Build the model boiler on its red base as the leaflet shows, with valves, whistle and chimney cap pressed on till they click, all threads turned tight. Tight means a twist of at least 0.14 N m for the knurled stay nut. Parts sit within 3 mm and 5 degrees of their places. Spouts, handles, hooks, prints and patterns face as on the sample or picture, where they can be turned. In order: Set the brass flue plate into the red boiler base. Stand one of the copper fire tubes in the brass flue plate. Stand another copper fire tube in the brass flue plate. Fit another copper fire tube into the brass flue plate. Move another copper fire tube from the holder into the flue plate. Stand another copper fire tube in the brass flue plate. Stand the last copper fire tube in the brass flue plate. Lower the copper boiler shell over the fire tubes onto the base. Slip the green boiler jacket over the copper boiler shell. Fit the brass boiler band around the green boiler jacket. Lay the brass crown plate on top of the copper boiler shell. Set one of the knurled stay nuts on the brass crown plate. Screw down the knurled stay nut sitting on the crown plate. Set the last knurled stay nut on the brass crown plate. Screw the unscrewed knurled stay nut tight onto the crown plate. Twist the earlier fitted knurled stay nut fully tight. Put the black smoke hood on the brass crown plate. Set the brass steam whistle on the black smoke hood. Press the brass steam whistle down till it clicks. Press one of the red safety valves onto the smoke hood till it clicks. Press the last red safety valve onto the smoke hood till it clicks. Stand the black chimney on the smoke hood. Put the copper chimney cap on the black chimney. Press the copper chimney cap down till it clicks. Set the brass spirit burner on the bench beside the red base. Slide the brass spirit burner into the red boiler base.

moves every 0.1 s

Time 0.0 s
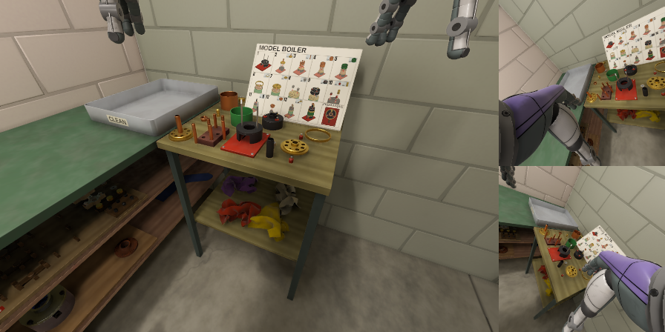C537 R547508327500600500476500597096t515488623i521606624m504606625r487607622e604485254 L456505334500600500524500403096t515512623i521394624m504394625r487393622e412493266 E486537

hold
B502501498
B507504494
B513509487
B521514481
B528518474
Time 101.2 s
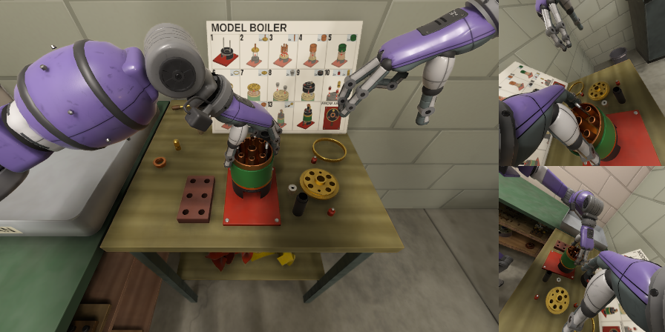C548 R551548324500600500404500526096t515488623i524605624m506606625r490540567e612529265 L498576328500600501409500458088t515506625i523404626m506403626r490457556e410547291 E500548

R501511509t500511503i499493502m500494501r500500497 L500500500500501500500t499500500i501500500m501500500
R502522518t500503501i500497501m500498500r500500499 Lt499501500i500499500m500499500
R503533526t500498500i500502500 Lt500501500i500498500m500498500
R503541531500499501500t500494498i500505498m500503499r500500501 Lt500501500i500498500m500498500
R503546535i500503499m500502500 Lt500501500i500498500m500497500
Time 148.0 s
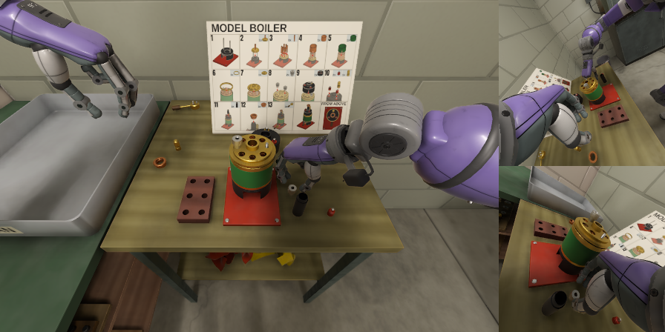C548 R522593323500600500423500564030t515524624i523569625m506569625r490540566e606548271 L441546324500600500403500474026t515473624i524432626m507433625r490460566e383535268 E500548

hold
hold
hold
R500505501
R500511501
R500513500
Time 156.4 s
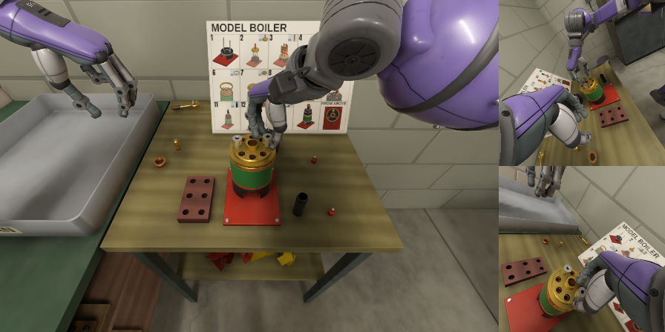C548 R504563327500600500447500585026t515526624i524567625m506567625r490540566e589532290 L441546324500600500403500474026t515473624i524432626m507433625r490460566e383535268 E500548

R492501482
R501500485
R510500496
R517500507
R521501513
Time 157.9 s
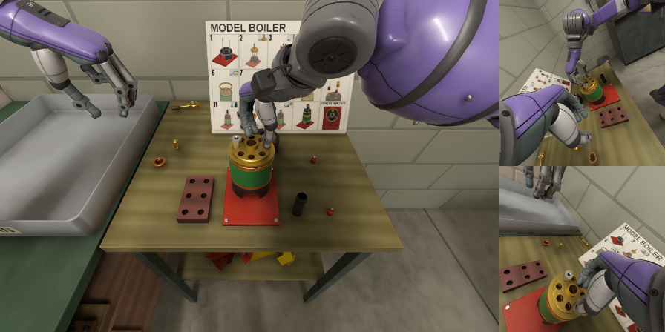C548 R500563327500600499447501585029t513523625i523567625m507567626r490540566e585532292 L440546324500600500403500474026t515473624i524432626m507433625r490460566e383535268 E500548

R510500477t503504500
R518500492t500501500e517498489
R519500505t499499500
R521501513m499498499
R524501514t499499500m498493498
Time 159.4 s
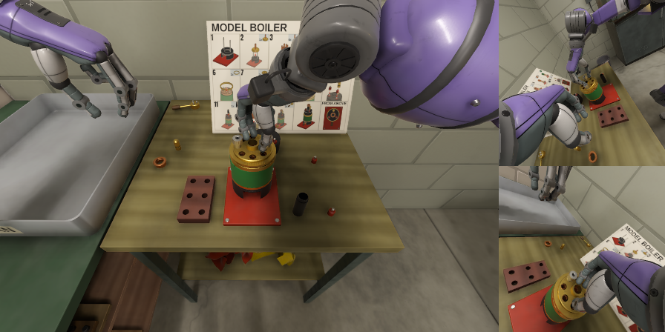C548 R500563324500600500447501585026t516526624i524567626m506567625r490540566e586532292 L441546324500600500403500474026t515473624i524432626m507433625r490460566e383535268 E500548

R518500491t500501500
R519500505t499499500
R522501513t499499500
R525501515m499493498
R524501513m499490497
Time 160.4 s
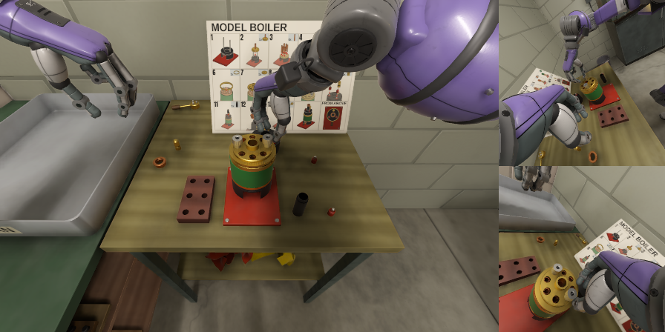C548 R506564332501600499448501585026t512525624i523566625m506567625r490540566e589532290 L441546324500600500403500474026t515473624i524432626m507433625r490460566e383535268 E500548

R478500486
R483500480t508505500
R495500473t509509500
R510500477t503504500
R518500492t500501500
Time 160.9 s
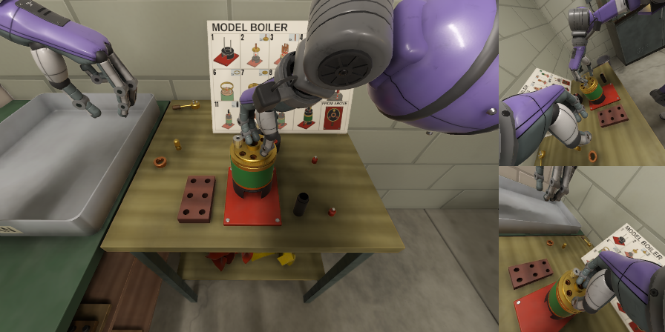C548 R502564322500600500448500585025t517527624i523567625m506568625r490540566e588532291 L441546324500600500403500474026t515473624i524432626m507433625r490460566e383535268 E500548

R519500505t499499500
R521501512t499499500
R524501514t499499500m499492498
R524501512m499490497e515498488
R514501516
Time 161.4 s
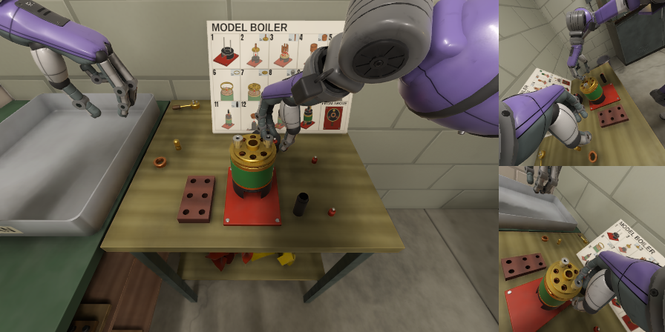C548 R511563326500600500447500585029t515526624i525575626m506567625r490540566e595533285 L441546324500600500403500474026t515473624i524432626m507433625r490460566e383535268 E500548

R494501521i498490499m499500500
R478501517i500497500m500502501
R475500504i500500501
R478500492i500501500
R478499486i500501500
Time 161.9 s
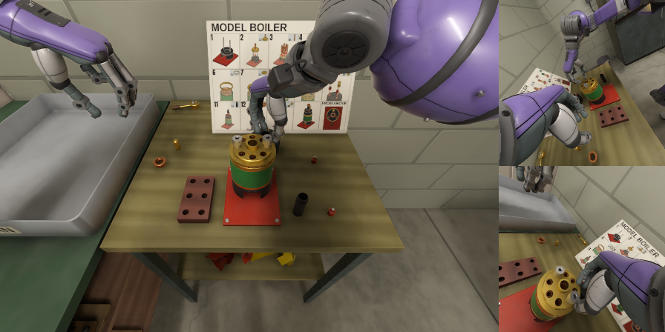C548 R504564331501600499448501585029t508523624i523567626m506567625r490540566e588532291 L441546324500600500403500474026t515473624i524432626m507433625r490460566e383535268 E500548

R480500487t508504500
R486500493t510508500
Rt504505500
Rt500501500
hold
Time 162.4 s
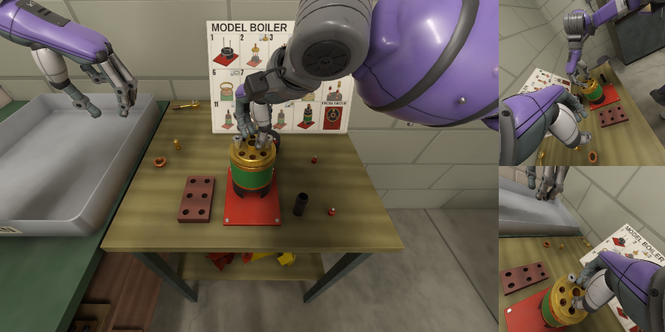C548 R499564328500600499448501585025t517527625i523567625m506567625r490540566e584532293 L441546324500600500403500474026t515473624i524432626m507433625r490460566e383535268 E500548

Rt498499500
R501500498
R505500486
R511500476
R515500483e518499489
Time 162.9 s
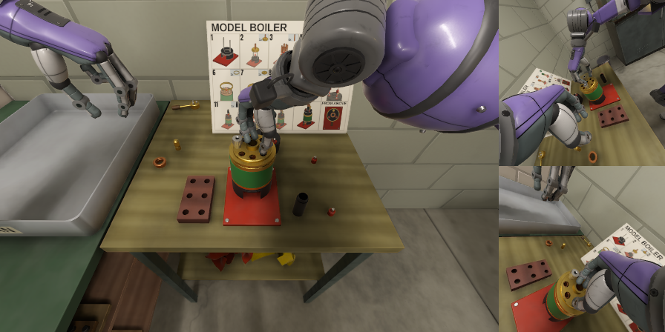C548 R501564323500600500448500585026t515527625i523567625m506567625r490540566e587533291 L441546324500600500403500474026t515473624i524432626m507433625r490460566e383535268 E500548

R517500500e517497489
R519500511500500500500
R524501515m499496499
R525501513m498491498
R521501513i499496499m499491498
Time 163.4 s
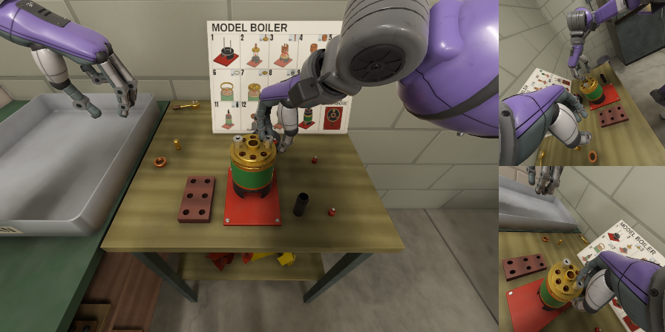C548 R510564326500600500447500585030t515526625i525575627m506568626r490540566e595532286 L441546324500600500403500474026t515473624i524432626m507433625r490460566e383535268 E500548

R503501518i498490499m500498500
R484500521i499493499m500501500
R475500511i500499500
R477500497i500501500
R478500488
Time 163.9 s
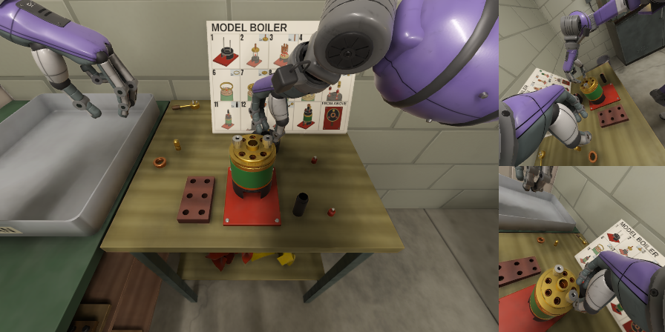C548 R505564332500600500448501585027t510525625i524566625m506567625r490540566e589533290 L441546324500600500403500474026t515473624i524432626m507433625r490460566e383535268 E500548

R478500483t505502500i500501500
R488500476t510506500
R503500473t507508499e509496494
R515500484500500500500t501502499
R518500499t499500500
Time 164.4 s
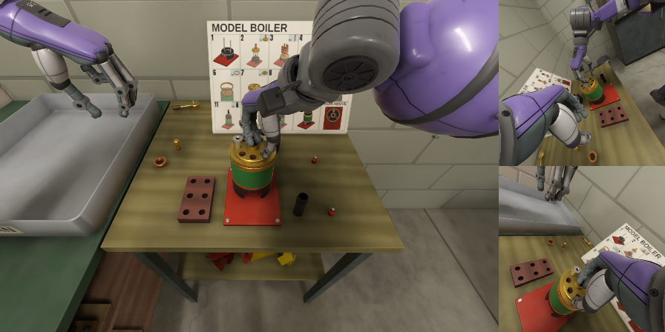C548 R502564322500600500447500585025t517528624i524567625m506567625r490540566e589532290 L441546324500600500403500474026t515473624i524432626m507433625r490460566e383535268 E500548

R520500510
R523501515m499496499
R525501514m499491498
R521501513m499492498
R504501518i498491499m500498500
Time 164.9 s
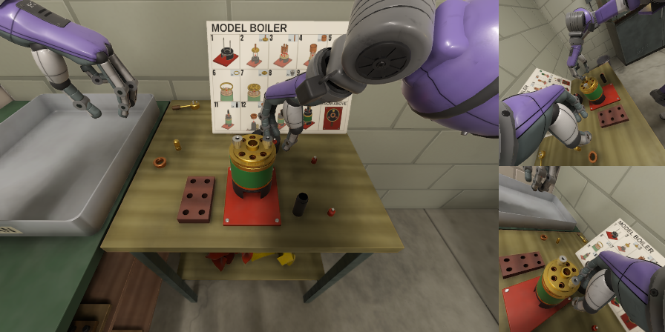C548 R512564327500600500447500585027t515526625i524572626m506566625r490540566e595533285 L441546324500600500403500474026t515473624i524432626m507433625r490460566e383535268 E500548

R484500521i499493499m500501500
R475500511i500499500
R477500496
R479500488
R479500483i500501500e488496508
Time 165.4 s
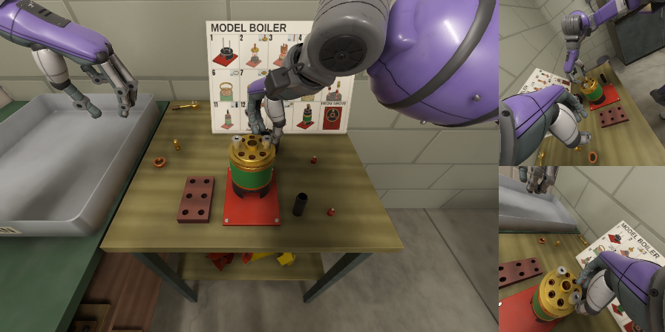C548 R503564330501600500447501585031t507521625i524567626m506567625r490540566e587533291 L440546324500600500403500474026t515473624i524432626m507433625r490460566e382535268 E500548

R487500476t509506500
R502500474t506507499
R515500484t501502500
R519500499t499500500
R520500510
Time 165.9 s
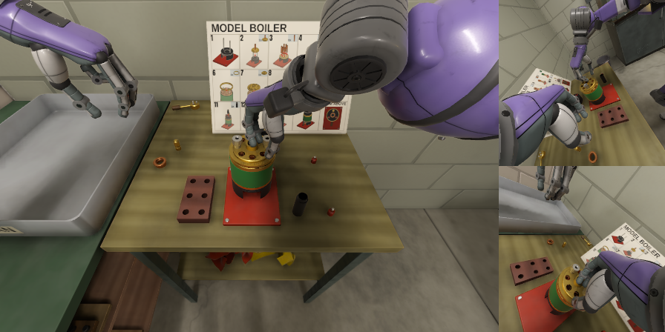C548 R503564322500600500447500585027t516527625i524568626m507571626r490540566e590532289 L440546324500600500403500474026t515473624i524432626m507433625r490460566e383535268 E500548

R523501514
R524501513m498491498
R521500513m499491498
R506501520i497490498m500497499
R485500521m500501500
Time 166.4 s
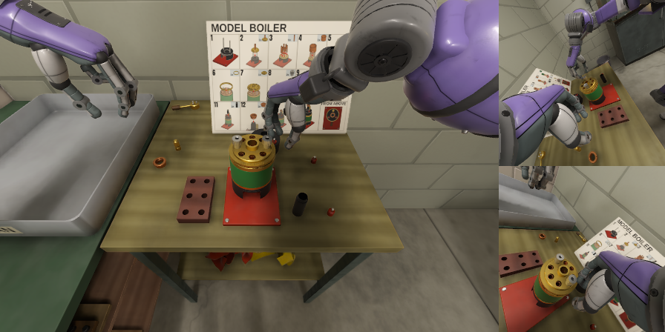C548 R512564329500600500447500585025t515527624i524568625m506565625r490540566e594533286 L440546324500600500403500474026t515473624i524432626m507433625r490460566e382535268 E500548

R475500511i500499500
R476500497e484496512
R479500488
R479500485
R487500483t513503501
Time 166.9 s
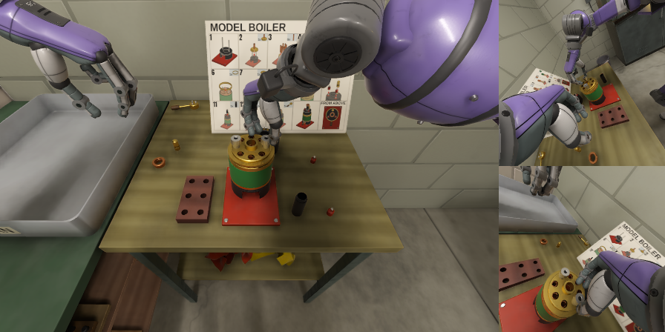C548 R501564329501600500447501585033t505519624i524567625m506567625r490540566e585532292 L440545324500600500403500474026t515473624i524432626m507433625r490460566e382535268 E500548

R499499486t514509500
R514500497t504503499
R518500505t499500500
R512500507t497499500
hold
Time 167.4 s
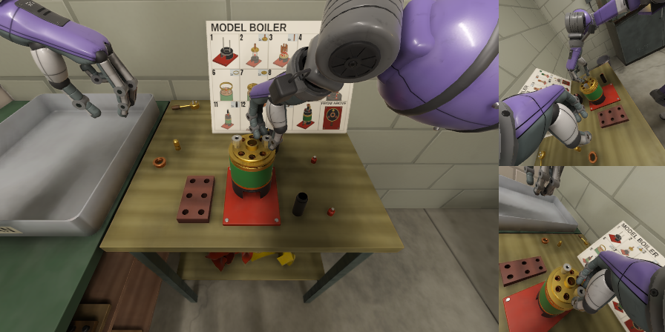C548 R505564327500600500447500585025t516527624i524567625m506567625r490540566e590533289 L440546324500600500403500474026t515473624i524432626m507433625r490460566e383535268 E500548

hold
hold
hold
R500500500500496500500
R500500500500479500500
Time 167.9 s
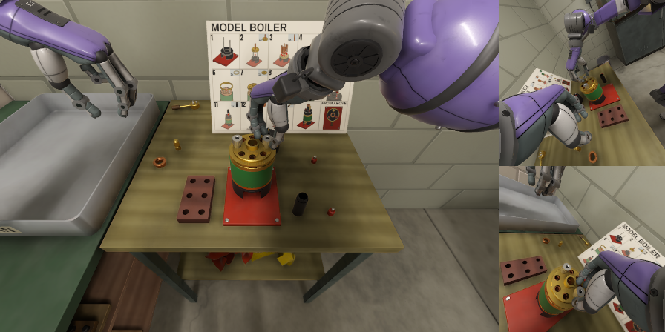C548 R505564327500600500444500583025t515526624i524567625m506567625r490540566e590533289 L441546324500600500403500474026t515473624i524432626m507433625r490460566e383535268 E500548

R501500500500460500500
R501500500500449500500
R500500500500447500500
R499500501500447501500
R499500501500445501500e477504515
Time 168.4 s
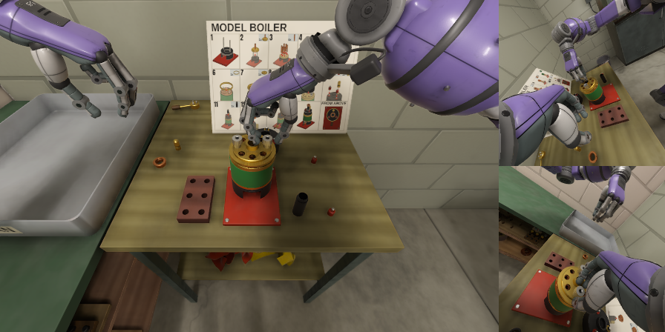C548 R505564328500600500400500508025t515526624i524567625m506567625r490540566e589537289 L441546324500600500403500474026t515473624i524432626m507433625r490460566e383535268 E500548

R500500500500447500500
R500500500500451500500
R500500499500467500500
R500500500500486500500
R501500500
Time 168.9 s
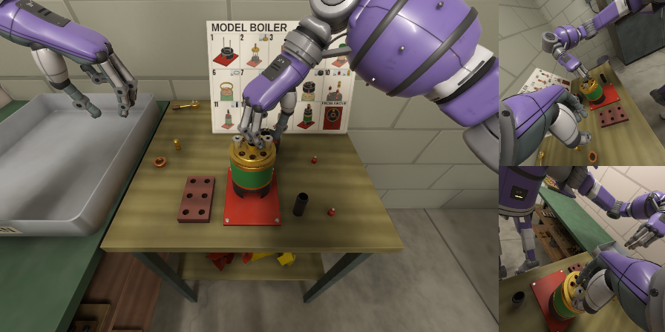C548 R505564328500600499412499453025t515526624i524567625m506567625r490540566e577537296 L441546324500600500403500474026t515473624i524432626m507433625r490460566e383535268 E500548

hold
hold
hold
Rt500505500i500495500m500496500
R500500500501501500500
Rt500505500i500495500m500496500
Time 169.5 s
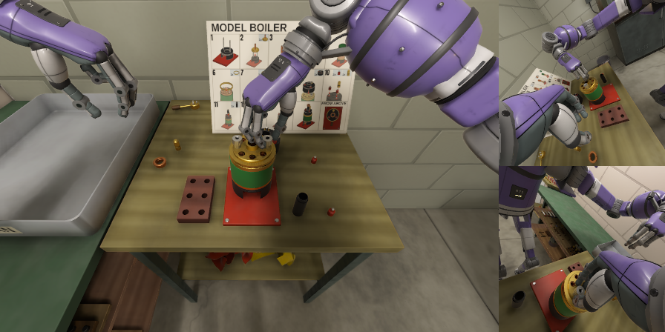C548 R505564328500600500411500454017t515531624i524563625m506564625r490540566e577537296 L441546324500600500403500474026t515473624i524432626m507433625r490460566e383535268 E500548

Rt500504500i500495500m500496500
Rt500504500i500495500m500496500
Rt500499500m500496500
Rt500502499i500498499m501500500
Rt501512496i499494498m500496498r500500499
Rt502522492i498490496m500492496r500500497
Rt502527490i497487495m499489495
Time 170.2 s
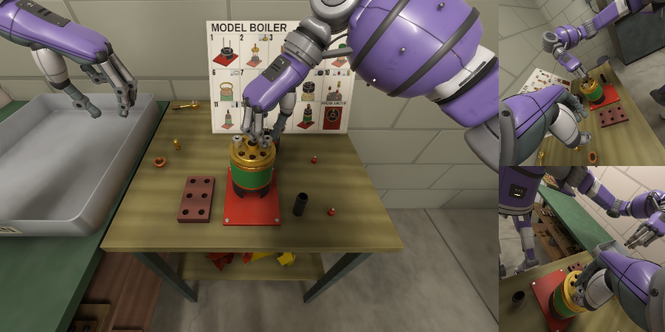C548 R505564328500600500411500454011t516533624i524559626m506560625r490540564e577537296 L441546324500600500403500474026t515473624i524432626m507433625r490460566e383535268 E500548

R500500499500501500500t502525490r500500497
R500500499500506500500r500500497
R499500500500512500500
R499500500500520500500r500500497
R499500500500525500500
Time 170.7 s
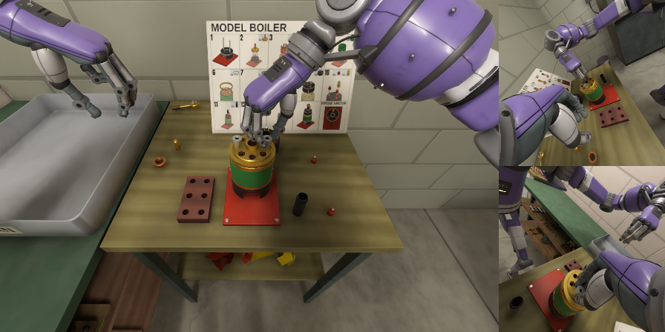C548 R505564327500600500405500469010t514534624i524558625m506559625r490540560e581538294 L440546324500600500403500474026t515473624i524432626m507433625r490460566e383535268 E500548

R499500500500528500500t505524490r500501497e520497489
R499500500500527500500
R499500501500528500500
R499500501501527500500t508524491m500489495r500501499
R499499501501521501500
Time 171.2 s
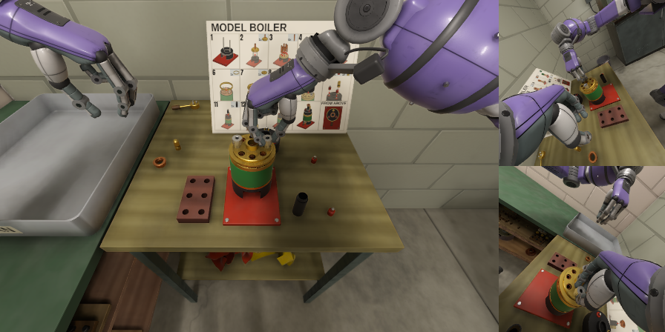C548 R505564327501600500401500516009t511534624i524557625m506560625r490541557e590536289 L440545324500600500403500474026t515473624i524432626m507433625r490460566e383535268 E500548

R499500501500515501500t510525491r500502499
R500500501500511500500
R500500501500509500500
R500500501500509500500t511525490
R500500501500510500500
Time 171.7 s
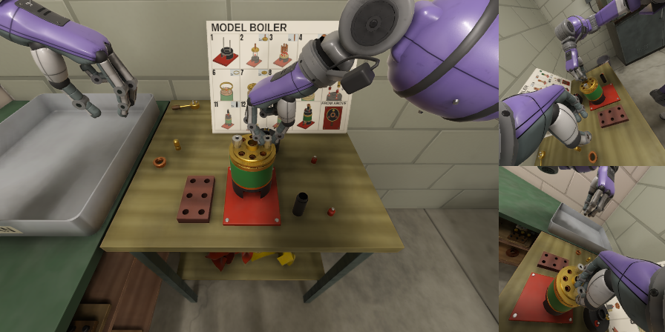C548 R505564327500600500407499536009t511534624i524557625m506560625r490543556e592536287 L441546324500600500403500474026t515473624i524432626m507433625r490460566e383535268 E500548

R500500501500510499500t512525490m499488494e502494499
R500500502500510500500
R500500502500510500500t513525490
R500500501500509500500
R500500500500498500500
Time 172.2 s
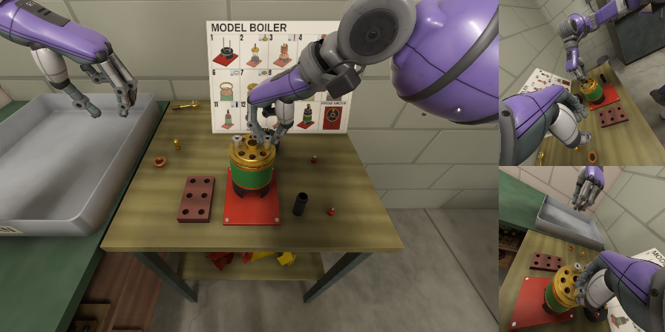C548 R505564327500600500414500551009t511534624i524557625m506560625r490543556e593534287 L441546324500600500403500474026t515473624i524432626m507433625r490460566e383535268 E500548

Rt514525489
hold
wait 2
Rt509518494i498492497m499491496
Rt503505499i499498499m500497499
Rt500499500i500501500m500501500
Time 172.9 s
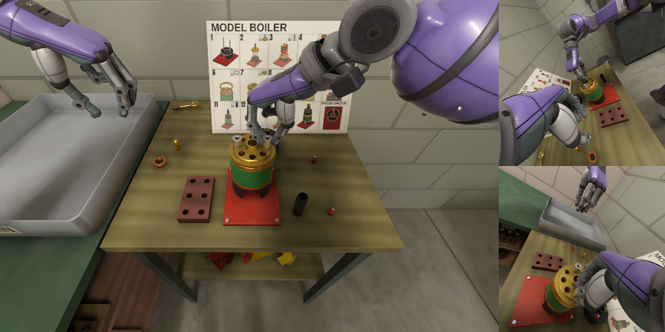C548 R505564327500600500411500546011t512533624i524558625m506561625r490543556e593534287 L441546324500600500403500474026t515473624i524432626m507433625r490460566e383535268 E500548

Rt500499500i500501500m501501500
Rt501499500i500502500m500502500
Rt501499500i500503500m500502500
Rt501494500i500508500m500507500r500499502
Rt502494500i499509500m500505500r500499505
Rt502496500i499509500r500499505
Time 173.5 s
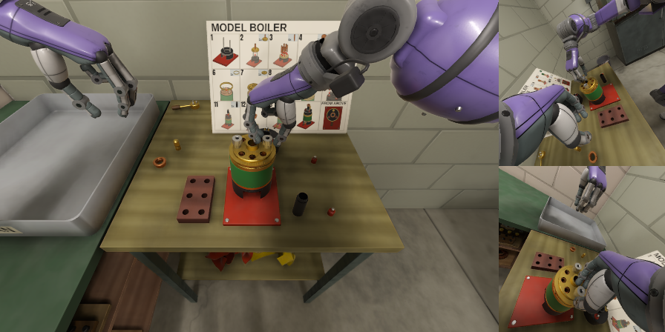C548 R505564327500600500411500547025t513527624i524566625m506567625r490542558e593534287 L441546324500600500403500474026t515473624i524432626m507433625r490460566e383535268 E500548

Ri499503500r500499505
R500499500t501500500i500499500r500499505
R499493500r500499504
R497488500500499500500r500499503
R495488501500494500500
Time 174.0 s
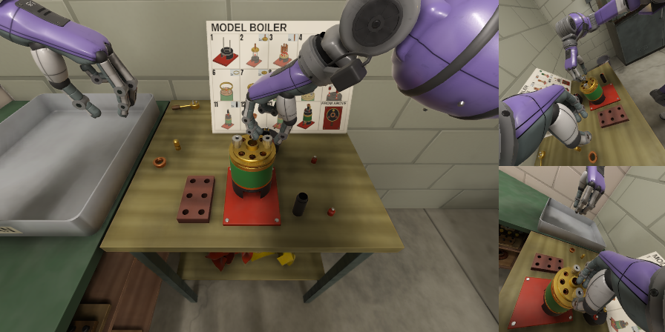C548 R505561327500600500411500546027t515526624i523568625m506568625r490541565e592533288 L441546324500600500403500474026t515473624i524432626m507433625r490460566e383535268 E500548

R493492501500488500500
R491495500500484500500
R490497500500483500500
R490498500500482500500
R490498501500482500500
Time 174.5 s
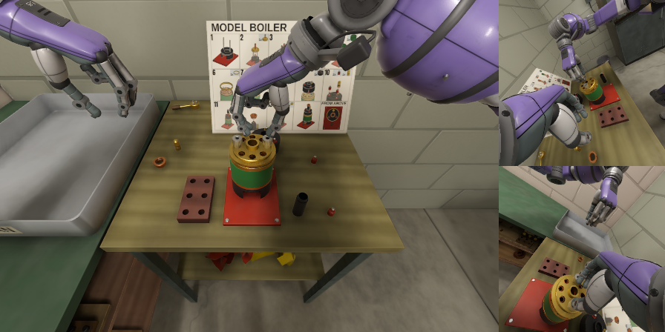C548 R500559327500600500402500521027t515526624i523568625m506568625r490540566e586534291 L441546324500600500403500474026t515473624i524432626m507433625r490460566e383535268 E500548

R490498501500482500500
R490498500500482500500
R490498500500481500500e483497509
R490498500500482500500
R490499500500482500500
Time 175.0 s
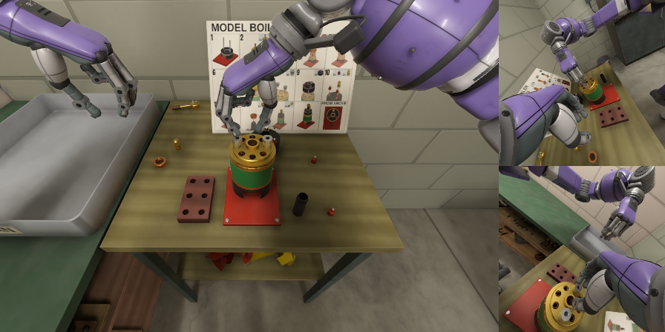C548 R495558327500600500401500489027t515526624i523568625m506568625r490540566e578533296 L441546324500600500403500474026t515473624i524432626m507433625r490460566e383535268 E500548

R490500500500482500500
R491503501500482500500
R493506501500483499500
R495509500500485499500
R496511500500488500500
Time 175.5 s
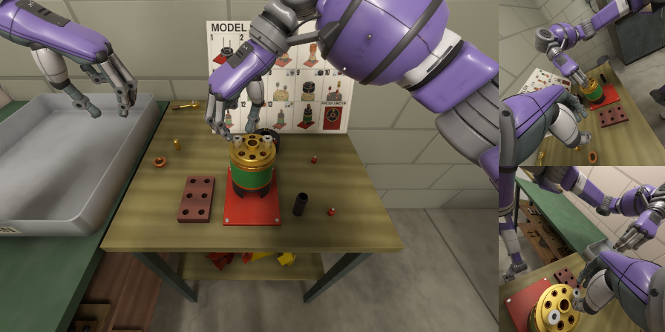C548 R491560328500600500409500459027t515526624i523568625m506568625r490540566e568535300 L441546324500600500403500474026t515473624i524432626m507433625r490460566e383535268 E500548

R498512500500493500500
R499511500
R500507500
hold
hold
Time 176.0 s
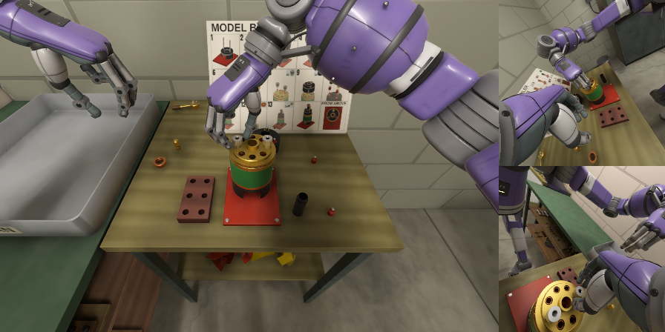C548 R491564328500600500411500453027t515526624i523568625m506568625r490540566e566537300 L441546324500600500403500474026t515473624i524432626m507433625r490460566e383535268 E500548

R501500500t500501500
Rt500502500i500499500m500498500
R501500499t500504500i500496500m500495500
R500500499500501500500t500504500
R500500500t500504500i500496500m500495500
Rt500504500i500496500m500495500
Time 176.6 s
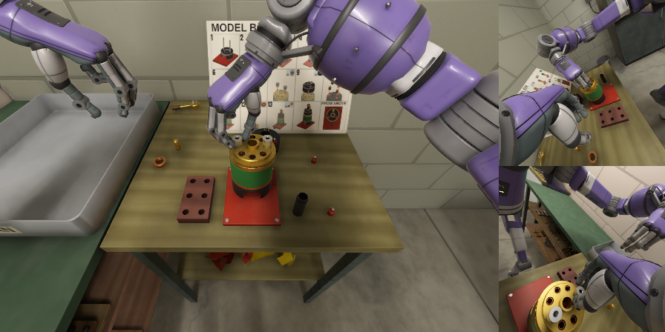C548 R491564327500600500411500454017t515530624i523564625m506562625r490540566e567537300 L441546324500600500403500474026t515473624i524432626m507433625r490460566e383535268 E500548

Ri500496500m500495500
Rt500501500i500496500m501500500
Rt500499500i500496500
Rt500502500i500501500m500498499
Rt501511497i499497498m499493497r500500499
Rt502519494i499493497m499489496r500500497
